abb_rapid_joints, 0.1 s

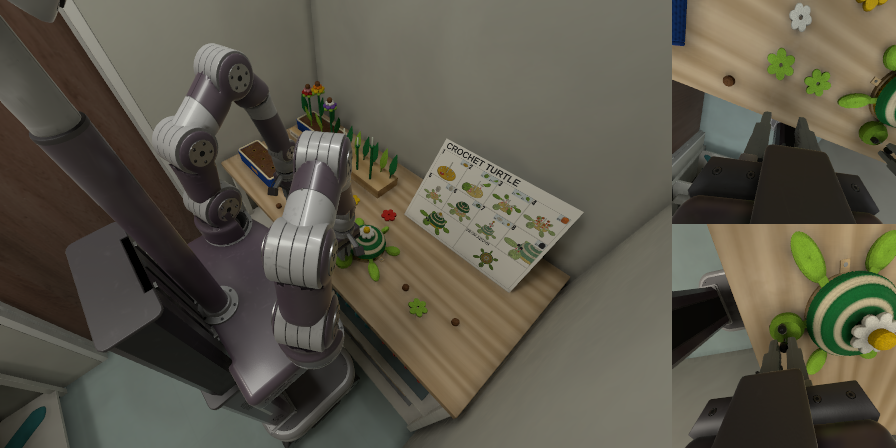R joints -38 14 50 99 0 17 -52, 305 5 75, 0 0 -100, 100 0 0, 13. L joints 14 2 44 120 1 14 -1, 299 250 122, 1 0 -100, 25 -97 0, 36. Torso joints 751. Base. Camera -7 -387 876, 36 49 -79, 77 -64 -4
T_ROB_R: MoveAbsJ [-38.3,13.9,49.9,98.8,0.2,17.0,-52.1], vmax, fine, tool0;
T_ROB_R: g_MoveTo 12.7;
T_ROB_L: MoveAbsJ [14.3,1.8,44.0,119.7,0.7,14.0,-0.7], vmax, fine, tool0;
T_ROB_L: g_MoveTo 36.0;
Set_torso [750.9];
Set_base [0.0,0.0,0.0];

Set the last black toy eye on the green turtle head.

T_ROB_R: MoveAbsJ [-38.0,15.3,50.9,98.1,0.1,15.2,-52.3], vmax, fine, tool0;
T_ROB_R: g_MoveTo 0.0;
